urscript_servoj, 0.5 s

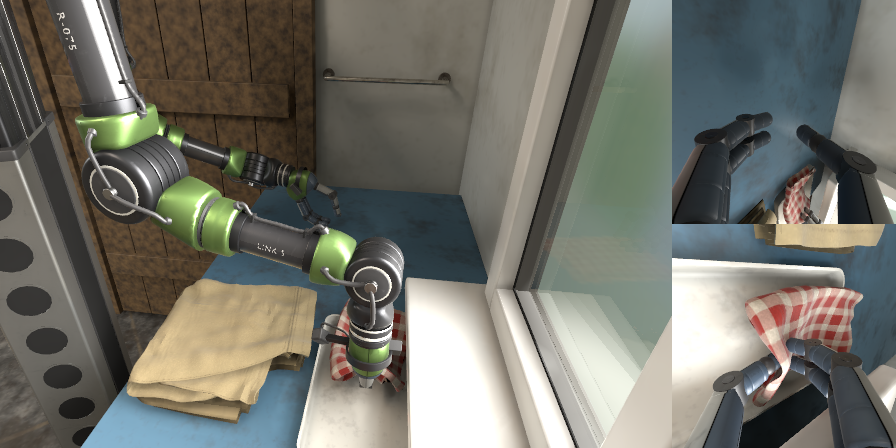R joints 34 -1 82 -9 -80 -95, 404 -373 60, 24 47 -85, 39 76 52, 0, tips 0 -4 144, 12 11 145, -12 11 146. L joints -3 -12 77 116 -37 54, 502 89 92, 57 -40 -72, 58 -42 70, 27, tips 0 23 146, 12 -21 147, -12 -21 147. Torso joints 776. Base. Camera 173 -811 597, 32 82 -48, 94 -35 2
servoj([0.5974, -0.0254, 1.4277, -0.1496, -1.3894, -1.6631]) # right
rq_move(255) # right
set_thumb([0.000, -0.004, 0.144]) # right
set_index([0.012, 0.011, 0.145]) # right
set_middle([-0.012, 0.011, 0.146]) # right
servoj([-0.0464, -0.2060, 1.3362, 2.0241, -0.6468, 0.9511]) # left
rq_move(201) # left
set_thumb([0.000, 0.023, 0.146]) # left
set_index([0.012, -0.021, 0.147]) # left
set_middle([-0.012, -0.021, 0.147]) # left
set_torso([0.776])
set_base([0.000, 0.000, 0.0000])

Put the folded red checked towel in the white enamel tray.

servoj([0.7143, -0.0043, 1.3814, -0.1656, -1.3417, -1.7607]) # right
set_thumb([0.000, 0.011, 0.137]) # right
set_index([0.012, 0.000, 0.141]) # right
set_middle([-0.012, -0.003, 0.141]) # right
rq_move(200) # left
set_thumb([0.000, 0.022, 0.145]) # left
set_middle([-0.012, -0.022, 0.147]) # left
set_base([0.000, 0.000, -0.0003])
